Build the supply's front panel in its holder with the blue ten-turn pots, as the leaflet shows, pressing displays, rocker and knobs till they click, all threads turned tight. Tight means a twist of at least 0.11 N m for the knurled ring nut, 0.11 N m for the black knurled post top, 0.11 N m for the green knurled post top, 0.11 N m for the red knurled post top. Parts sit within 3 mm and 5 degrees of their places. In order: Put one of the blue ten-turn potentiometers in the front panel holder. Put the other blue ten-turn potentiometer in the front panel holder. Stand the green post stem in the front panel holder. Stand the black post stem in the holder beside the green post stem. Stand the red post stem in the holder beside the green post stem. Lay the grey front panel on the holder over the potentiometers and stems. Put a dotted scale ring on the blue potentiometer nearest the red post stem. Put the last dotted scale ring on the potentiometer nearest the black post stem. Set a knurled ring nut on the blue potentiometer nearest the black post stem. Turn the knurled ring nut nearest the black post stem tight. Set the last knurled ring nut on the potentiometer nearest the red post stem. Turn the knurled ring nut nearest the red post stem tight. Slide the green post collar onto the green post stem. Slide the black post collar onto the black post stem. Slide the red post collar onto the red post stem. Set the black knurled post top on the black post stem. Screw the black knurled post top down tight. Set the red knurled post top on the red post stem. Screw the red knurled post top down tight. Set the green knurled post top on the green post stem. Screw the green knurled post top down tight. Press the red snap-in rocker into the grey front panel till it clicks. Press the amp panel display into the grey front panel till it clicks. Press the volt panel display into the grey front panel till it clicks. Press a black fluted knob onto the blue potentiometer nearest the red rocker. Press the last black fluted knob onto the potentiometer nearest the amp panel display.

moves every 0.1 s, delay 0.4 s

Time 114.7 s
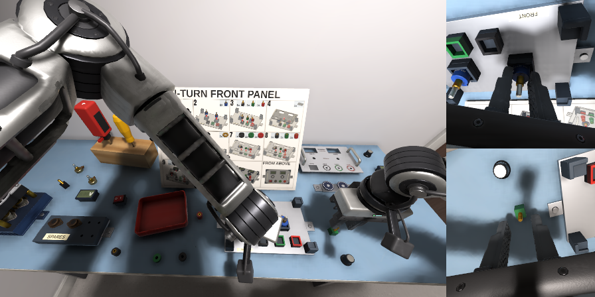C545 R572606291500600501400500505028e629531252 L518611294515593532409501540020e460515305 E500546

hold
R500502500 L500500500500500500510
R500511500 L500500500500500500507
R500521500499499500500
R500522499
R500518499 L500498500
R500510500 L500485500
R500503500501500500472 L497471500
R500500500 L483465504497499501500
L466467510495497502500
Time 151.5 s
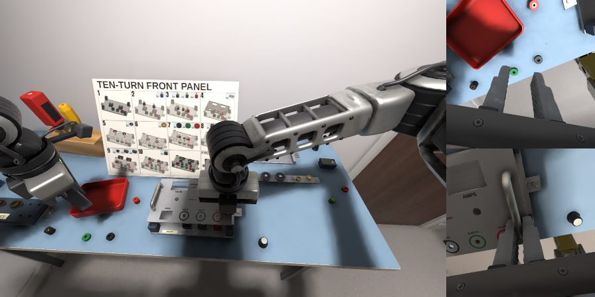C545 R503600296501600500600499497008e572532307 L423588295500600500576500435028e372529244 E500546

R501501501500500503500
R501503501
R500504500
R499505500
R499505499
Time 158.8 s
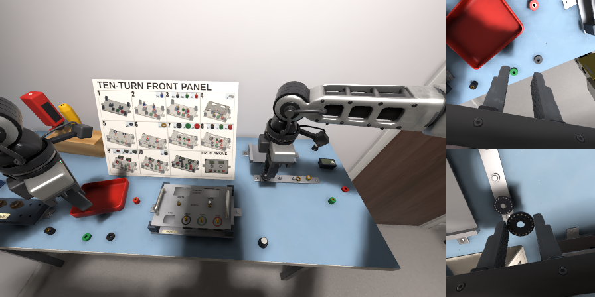C545 R527596322500600500498500400033e593530300 L423588295500600500576500435028e372529244 E500546

R453506476
R465510483
R479513489
R491509495
R497503499
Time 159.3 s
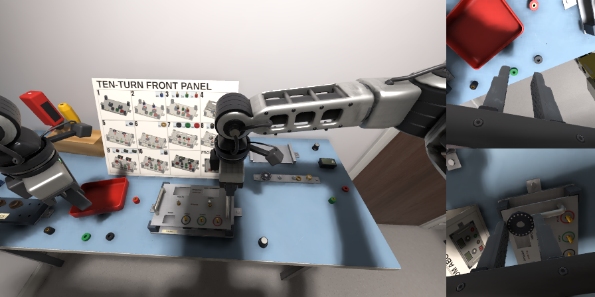C545 R499597307501600500498500400033e568533308 L423588295500600500576500435028e372529244 E500546

hold
R500500500
hold
R500501500500501500500
R500502500
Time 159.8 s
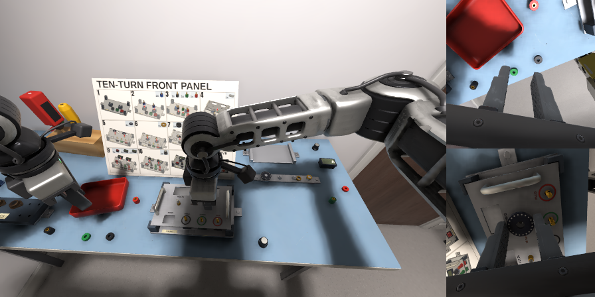C545 R491601303500600500498500400033e563535308 L423588295500600500576500435028e372529244 E500546

R500504500
R500505501
R500505501
R500505500
R500506499
R500506500
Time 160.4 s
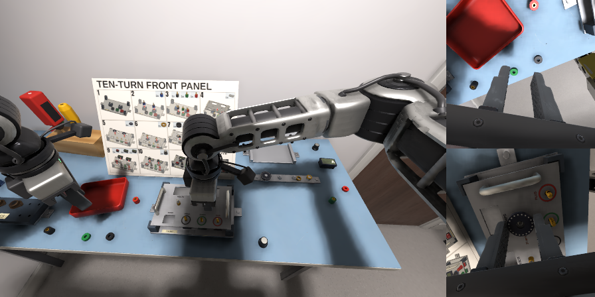C545 R491602303500600500497500400033e562536308 L423588295500600500576500435028e372529244 E500546

R500505500
R500505500
R500506500
R500506500
R500505500
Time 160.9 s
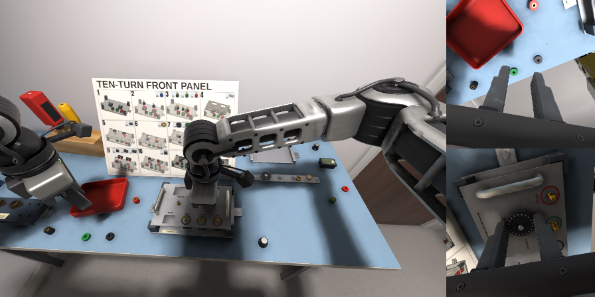C545 R491605303500600500497500400033e562538308 L423588295500600500576500435028e372529244 E500546

R500505500
hold
R500500500
hold
hold
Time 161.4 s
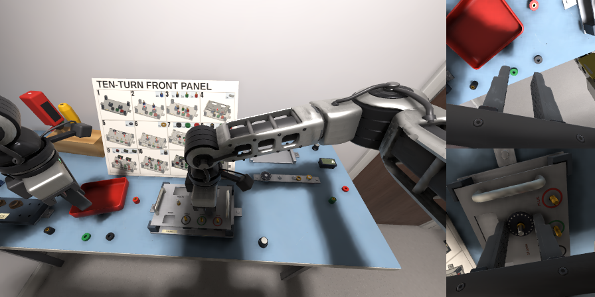C545 R491608303500600500497500400033e562539308 L423588295500600500576500435028e372529244 E500546

hold
hold
hold
R500500500500500500510
R500500500500500500506
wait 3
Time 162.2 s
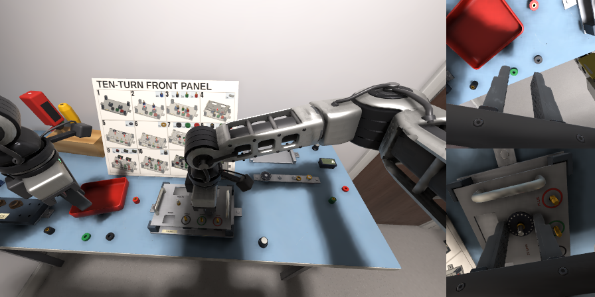C545 R491608303500600500497500400043e562539308 L423588295500600500576500435028e372529244 E500546

hold
R500498500
R501485500
R505472503
R520471515
R538479527
R549489534
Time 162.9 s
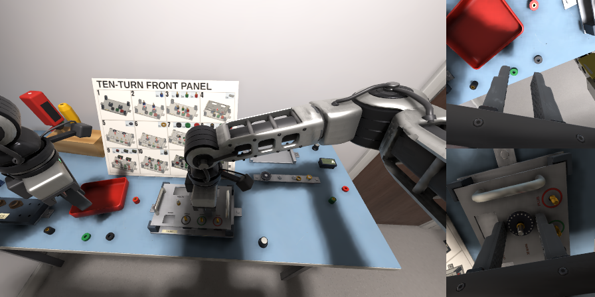C545 R491605303500600500497500400039e562538308 L423588295500600500576500435028e372529244 E500546

R553496537500500500506
R553500538
R552502537500500500504
R548512534
R541522528
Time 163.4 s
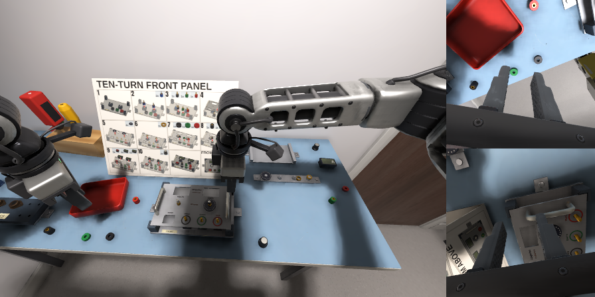C545 R511596318500600500497500400043e582532305 L423588295500600500576500435028e372529244 E500546

R524529516
R508529506
R500518501501499499500
R499506499
hold
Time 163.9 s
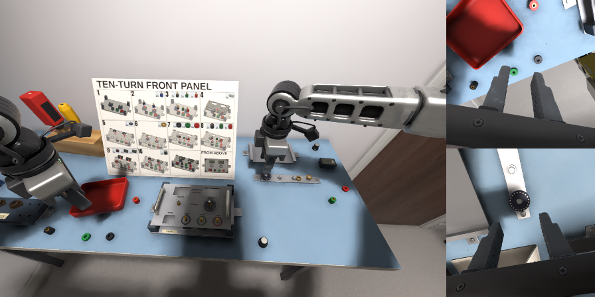C545 R534606334499600499497499400047e595535298 L423588295500600500576500435028e372529244 E500546

R500500500
R500500500500502501500
R500498500502509502500
R500496500503518503500
R501495498505528506500
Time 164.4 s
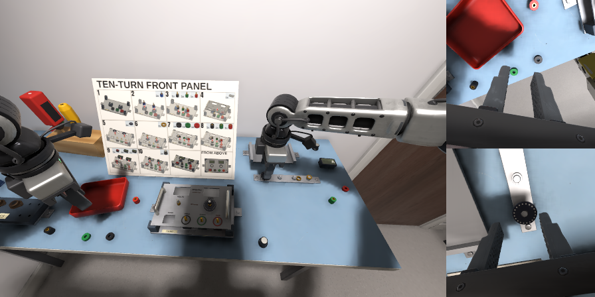C545 R533609334500600500497500400047e594538298 L423588295500600500576500435028e372529244 E500546

R502496496506536508500e519499487
R503498495505539510500e519500486
R502499496504537511500
R501501498503530509500
R500502500502521507500
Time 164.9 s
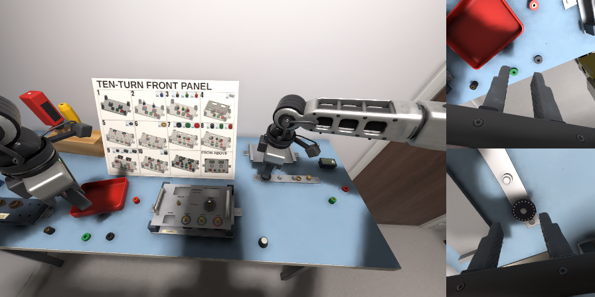C545 R534607333492599510452505413047e600538295 L423588295500600500576500435028e372529244 E500546

R500501500501511504500
hold
R500500500
R500500500500500500500
hold
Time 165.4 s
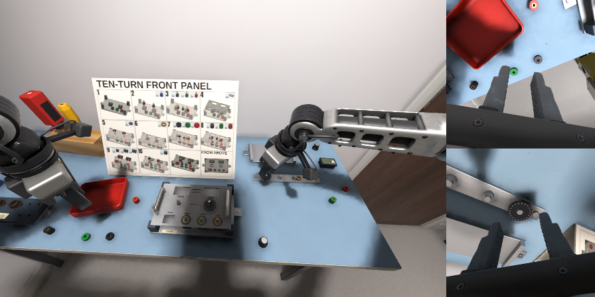C545 R535607332485597519421500439047e606540290 L423587295500600500576500435028e372529244 E500546

R500501500500499500500
R500504500500493500500
R501507500499487499500
R501510499499482499500
R500512499499480499500
R500514500499485499500
R499514501500492500500
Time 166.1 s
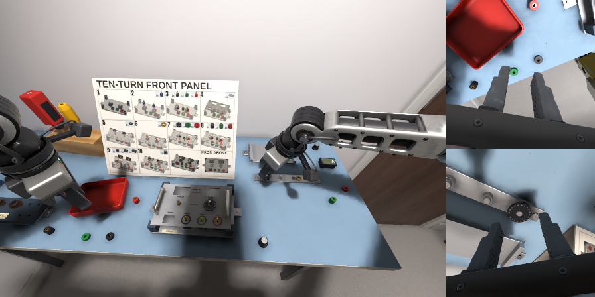C545 R535609332484597516429500429047e606540289 L423587295500600500576500435028e372529244 E500546

R498509501
R499502501500500500460
R500500500500500500460
R500500500500500500468
hold
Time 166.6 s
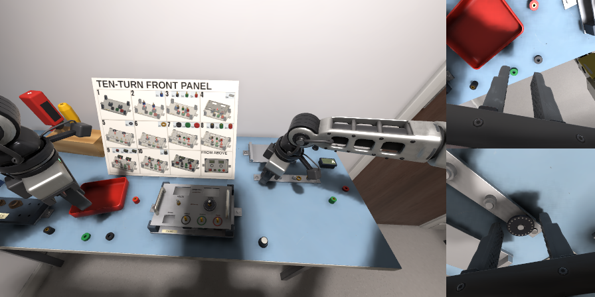C545 R534615332481597512444500417047e605543290 L423587295500600500576500435028e372529244 E500546

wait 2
R499485499500500499500
R496469498
R483460492498500497500e491479511
R467461485496500495500
R453471481496500495500
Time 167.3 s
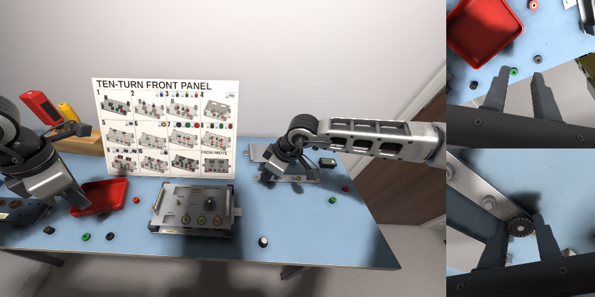C545 R534614332482598512444500417032e605542290 L423587295500600500576500435028e372529244 E500546

R445485477497500496500
R441494476497500496500
R440499476497500496500
R440500475498499497500
R441501475498499497500
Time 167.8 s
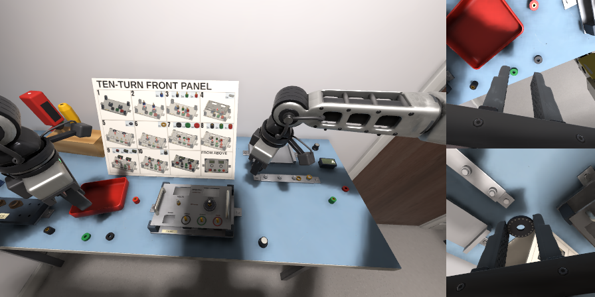C545 R515596324489599507444500417032e591534301 L423588295500600500576500435028e372529244 E500546

R442503475497500497500
R445506477497500497500
R458510482498500497500
R473513489499500498500
R487510495
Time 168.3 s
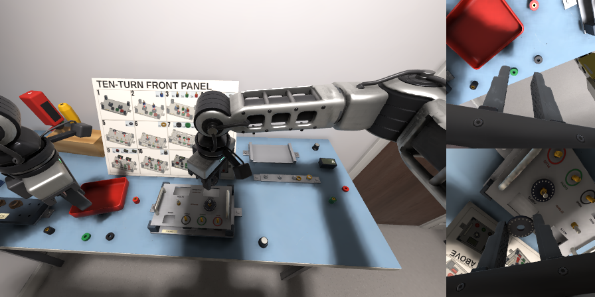C545 R486596311496600503444500417032e557535309 L423588295500600500576500435028e372529244 E500546

hold
hold
hold
hold
R501501501503500504500
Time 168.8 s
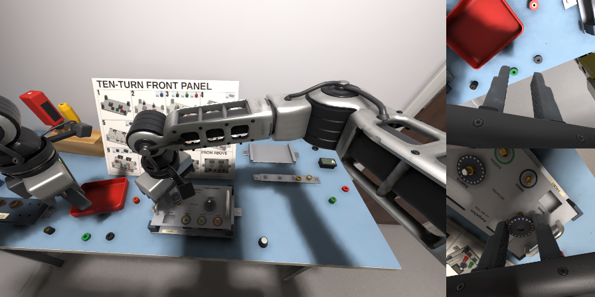C545 R470601304500600500444500417032e542538307 L423588295500600500576500435028e372529244 E500546

R501502501506500508500
R501503500504500507500
R500504500
R500506500
R500506500
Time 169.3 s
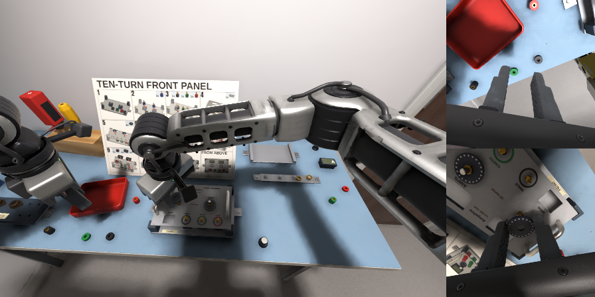C545 R470601304492600505444500417032e545538308 L423588295500600500576500435028e372529244 E500546

R500506500
R500506500
R500505500
R500505500
R500505500
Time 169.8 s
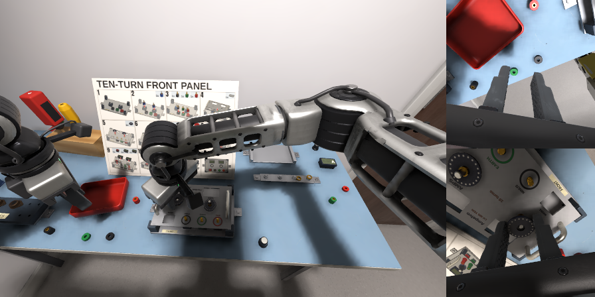C545 R470604304491599505444500417032e547540308 L423588295500600500576500435028e372529244 E500546

R500506500
R500506500
R500506500
hold
R500500500
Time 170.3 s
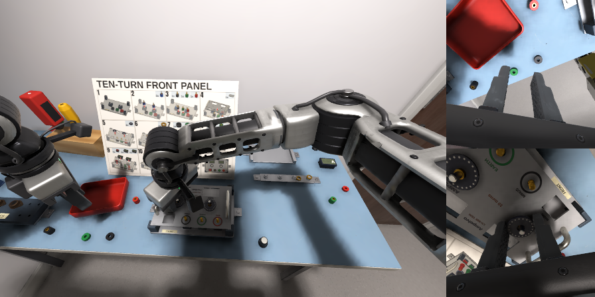C545 R470607304491599505445499417032e546542307 L423588295500600500576500435028e372529244 E500546

hold
hold
hold
hold
hold
R500500500500500500510
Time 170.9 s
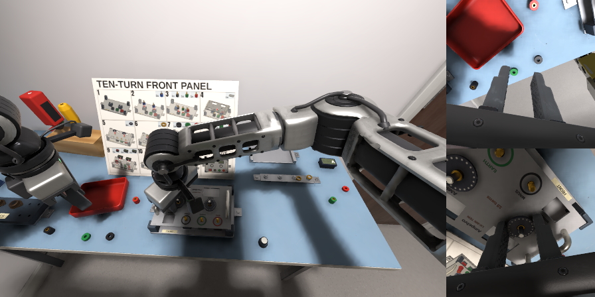C545 R470608304491599505444500417032e546542307 L423588295500600500576500435028e372529244 E500546

R500500500500500500507
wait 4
R500499500
R503488501500498499500
R509475503500496499500
R528472508500493499500
R548478513500491498500
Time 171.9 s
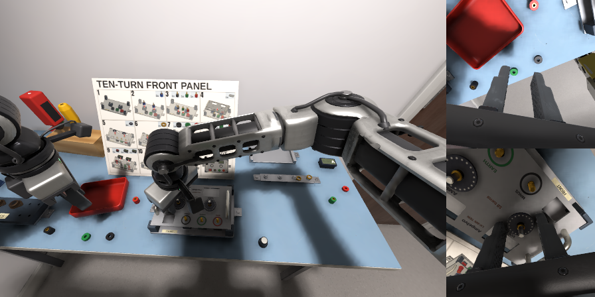C545 R470607304491599505444500417039e546542307 L423588295500600500576500435028e372529244 E500546

R559486516500491498500
R562494517499491498489
R563499517499491498500
R563500517499491498500
R563500517499491498500
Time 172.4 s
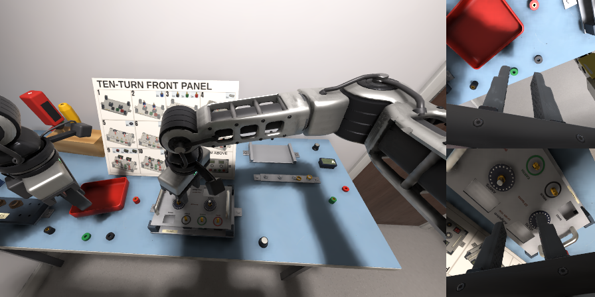C545 R485596309493600505454501411039e564534308 L423588295500600500576500435028e372529244 E500546

R563500518499491497500
R563501517500491497500
R563501517500491498500
R563501517499491498500
R563502518499491498500e530494472
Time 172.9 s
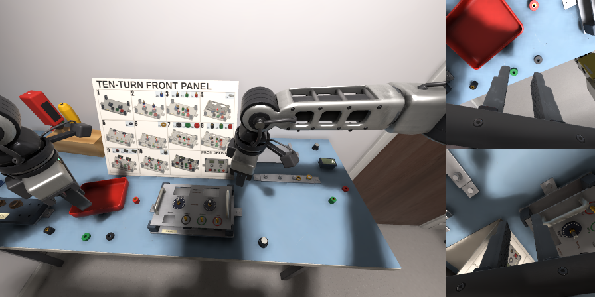C545 R523595320496600502472501404028e594533299 L423588295500600500576500435028e372529244 E500546

R560509517499491498500
R556516515499490498500
R540523511499491498500
R521525506500494498500
R507517502500497499500
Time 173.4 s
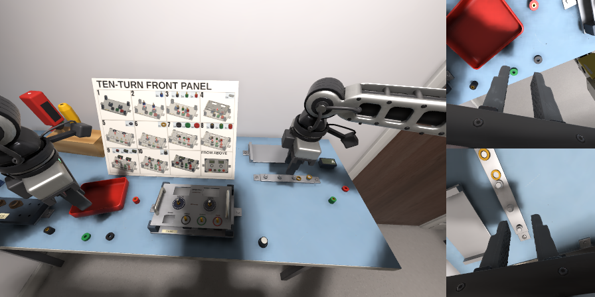C545 R553596328498600501486501401028e613531284 L423588295500600500576500435028e372529244 E500546

hold
R500500500
hold
R500501500
R501507498
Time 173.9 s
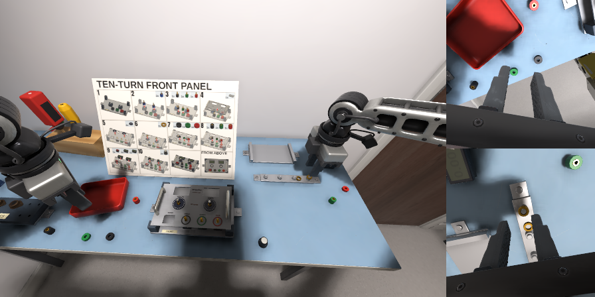C545 R568607332500600500498500400028e615535280 L423588295500600500576500435028e372529244 E500546

R502514495
R502516496
R501514498501499500500
R500509499
R501504500500500500472
hold
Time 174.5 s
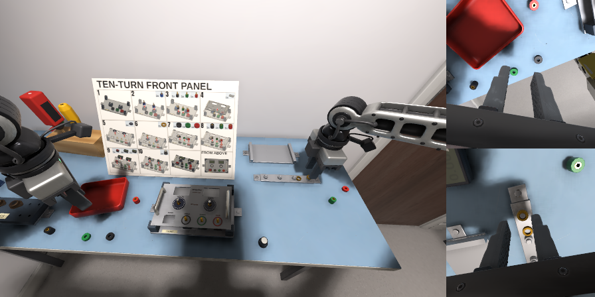C545 R569611331500600500498500400028e615536280 L423588295500600500576500435028e372529244 E500546

R500500500
hold
hold
hold
R499486500500494500500
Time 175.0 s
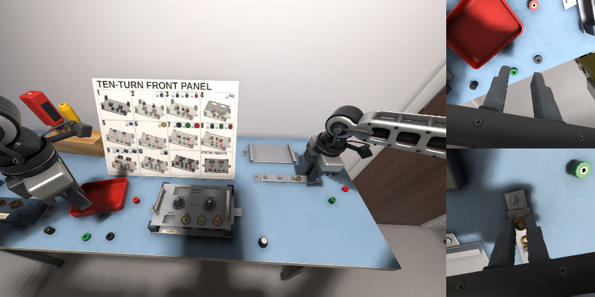C545 R569614331500600500498500400015e615537280 L423588295500600500576500435028e372529244 E500546

R496472499500487500500
R487465497500475500500
R476466494500464499500
R462473491499459499500e488488516
R452482488499458500500e481491523
R446492486499458500500e475495527
R442497485500459500500
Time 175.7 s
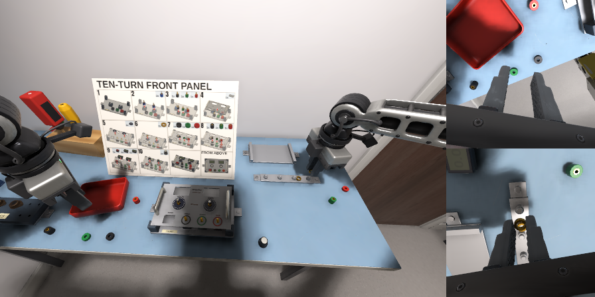C545 R565602330500600501526501403015e615533281 L423588295500600500576500435028e372529244 E500546

R439499484500459500500
R439500484500459500500
R439500484499460501500
R439500485499460501500
R439500485500460501500
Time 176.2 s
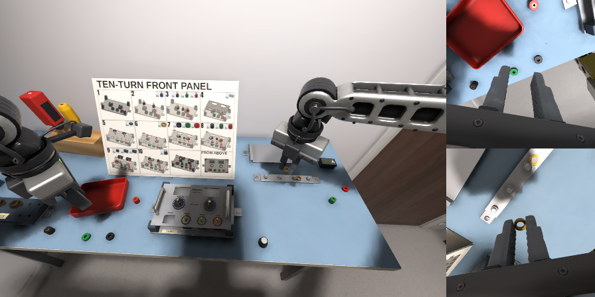C545 R534595322501600500590499457015e600530295 L423588295500600500576500435028e372529244 E500546

R439500485500460500500
R439501484500460500500
R439501484500459501500
R442504485500459501500
R448507487500461501500
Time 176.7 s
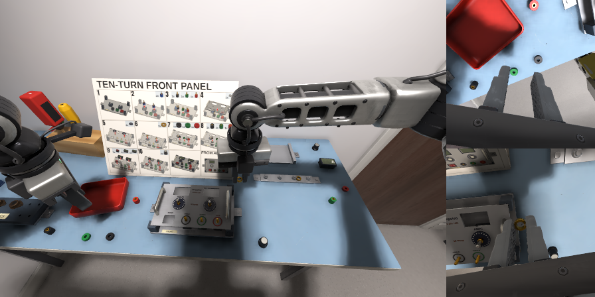C545 R504595314500600500597500525015e572532307 L423588295500600500576500435028e372529244 E500546

R462511491500468501500
R478512495501477501500
R491508498501488501500
hold
hold
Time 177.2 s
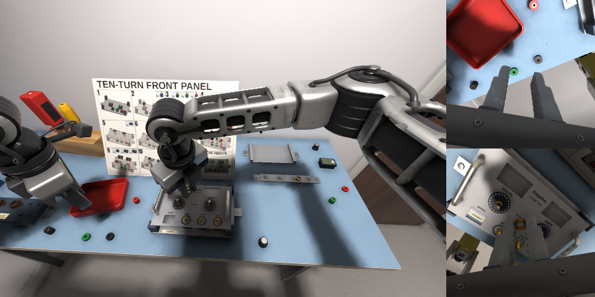C545 R474598305500600499554500584015e544534308 L423588295500600500576500435028e372529244 E500546

hold
R501501500
R501502499499500499500
R501503499
R501504500
R500505500
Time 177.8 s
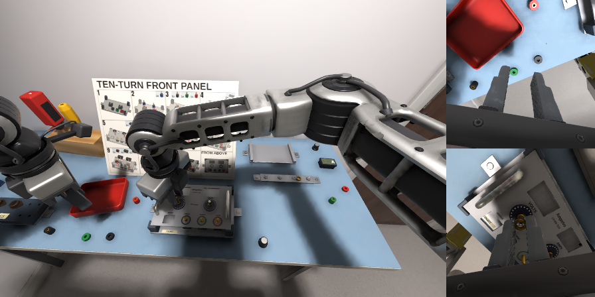C545 R470600304500600500541500591015e542536307 L423588295500600500576500435028e372529244 E500546

R500505500
R500505500
R500505500
R500506500
R500506500
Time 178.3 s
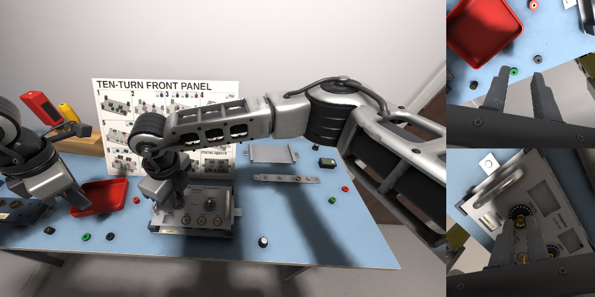C545 R470603304501600499541500591015e541537307 L423588295500600500576500435028e372529244 E500546

R500505500
R500505500
R500504500
hold
R500500500
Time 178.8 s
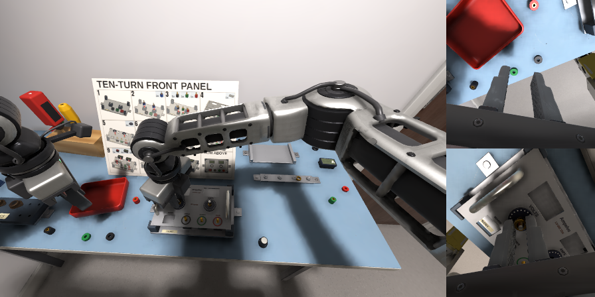C545 R470606304500600499541500591015e541538307 L423588295500600500576500435028e372529244 E500546

hold
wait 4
R500500500500504500504
R500500500500524500500
R500500500500545500500
R500500500500554500500
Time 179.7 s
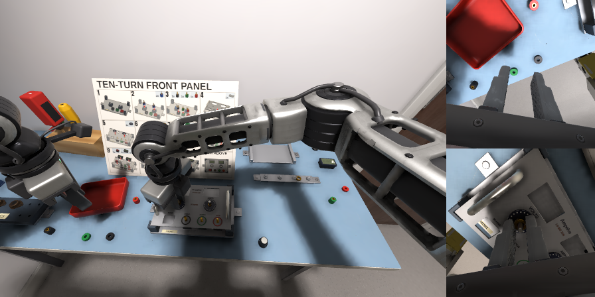C545 R470606304500600499541500591015e541538307 L423588295500600500576500435028e372529244 E500546

R500500500500556500500
R500500500500557500500
R500500500500557500500
R500500500500557500500
R500500500500557499500
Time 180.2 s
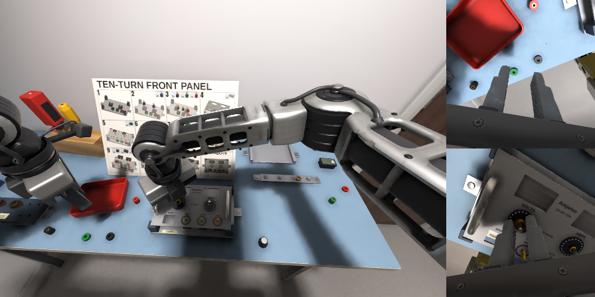C545 R470606304500600499588500547015e542540307 L423588295500600500576500435028e372529244 E500546

R501500500500557499500
R501500500500557500500
R501500500500556500500
R501500500500556499500
R501500500500557499500
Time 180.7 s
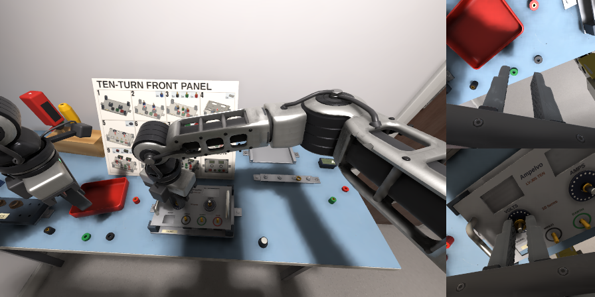C545 R470606304500600499578499437015e542542306 L423588295500600500576500435028e372529244 E500546

R500500500500557499500e500509498
R500500500500557499500
R500500500500557499500
R500500500501557500500
R501500500501557500500
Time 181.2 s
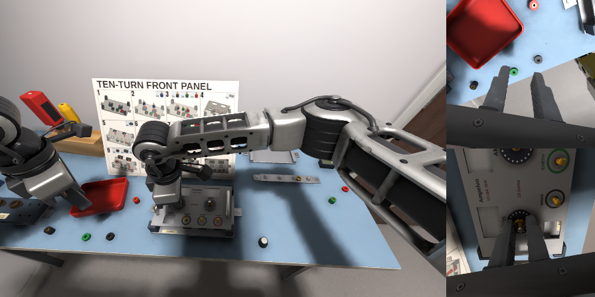C545 R470606304500600499493499400015e542545306 L423588295500600500576500435028e372529244 E500546

R501500500500557500500
R500500500500557499500
R500500500500557499500
R500500500500557500500
R500500500500557500500
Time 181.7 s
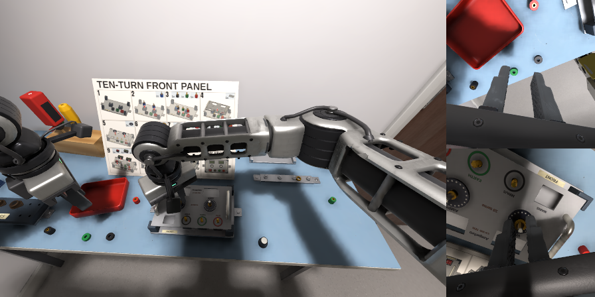C545 R470606304500600500409500458015e543549305 L423588295500600500576500435028e372529244 E500546

R500500500500556499500
R500500500500556499500
R500500500500553500510
R500500500501534501506
R500500500501508500500
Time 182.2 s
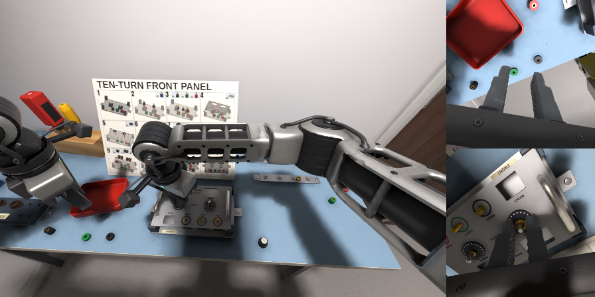C545 R470606304501600499426501567015e542553304 L423588295500600500576500435028e372529244 E500546

R500500500500477500500
R500500500500453500500
R500500500500442500500e501492503
R500500499500440500500
R500500500500440500500
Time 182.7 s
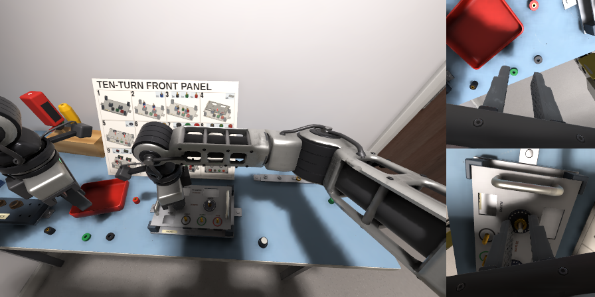C545 R470606304500600500454500589021e542555303 L423588295500600500576500435028e372529244 E500546

R500500500500440500500
R500499500500440500500
R500500500500440500500
R500500500500440500500
R500500500500440500500
